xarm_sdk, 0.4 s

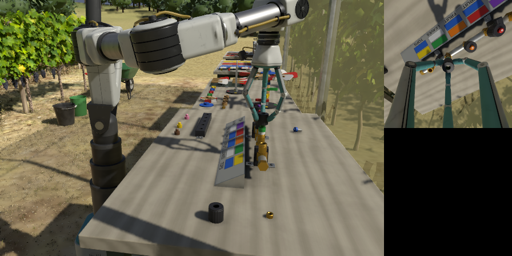R 552 -307 140, 0 0 -100, 96 28 0, 26, tips 0 -18 199, 17 10 199, -17 10 199. Base. Camera 328 -1156 387, 2 95 -31, 100 -2 0
arm.set_servo_cartesian([551.7, -307.0, 139.5, -180.0, -0.3, 106.3])
arm.set_gripper_position(127)
arm.move_thumb(0.0, -18.5, 198.7)
arm.move_index(16.8, 9.9, 199.0)
arm.move_middle(-17.4, 10.4, 199.4)
base.move(0.0, 0.0, 0.0)

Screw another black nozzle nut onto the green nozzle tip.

arm.set_servo_cartesian([551.5, -307.2, 126.9, -180.0, -0.3, 106.3])
arm.set_gripper_position(53)
arm.move_thumb(0.0, -6.4, 194.9)
arm.move_index(0.3, 1.2, 193.0)
arm.move_middle(0.1, -0.2, 192.4)
